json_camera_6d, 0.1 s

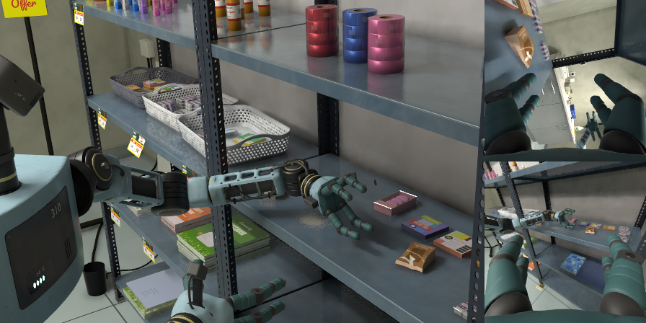R -9 183 988, 44 -28 85, 90 14 -41, 112, tips 19 -66 131, 19 66 131, -19 66 131, -19 -66 131. L 236 103 1382, 50 30 -81, -23 -86 -46, 80, tips 19 48 131, 19 -48 131, -19 -48 131, -19 48 131. Camera 707, -7 -93 -36
{"right": {"position": [-0.009, 0.183, 0.988], "rotation": [0.004, -0.949, -0.316, 0.899, 0.142, -0.415], "gripper": 0.112, "thumb": [0.019, -0.066, 0.131], "index": [0.019, 0.066, 0.131], "middle": [-0.019, 0.066, 0.131], "ring": [-0.019, -0.066, 0.131]}, "left": {"position": [0.236, 0.103, 1.382], "rotation": [0.836, -0.416, 0.358, -0.232, -0.859, -0.457], "gripper": 0.080, "thumb": [0.019, 0.048, 0.131], "index": [0.019, -0.048, 0.131], "middle": [-0.019, -0.048, 0.131], "ring": [-0.019, 0.048, 0.131]}}

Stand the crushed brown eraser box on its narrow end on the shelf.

{"right": {"position": [-0.010, 0.183, 0.988], "rotation": [0.002, -0.949, -0.317, 0.899, 0.141, -0.415], "gripper": 0.112, "thumb": [0.019, -0.066, 0.131], "index": [0.019, 0.066, 0.131], "middle": [-0.019, 0.066, 0.131], "ring": [-0.019, -0.066, 0.131]}, "left": {"position": [0.274, 0.108, 1.373], "rotation": [0.861, -0.253, 0.441, 0.001, -0.866, -0.500], "gripper": 0.080, "thumb": [0.019, 0.048, 0.131], "index": [0.019, -0.048, 0.131], "middle": [-0.019, -0.048, 0.131], "ring": [-0.019, 0.048, 0.131]}}
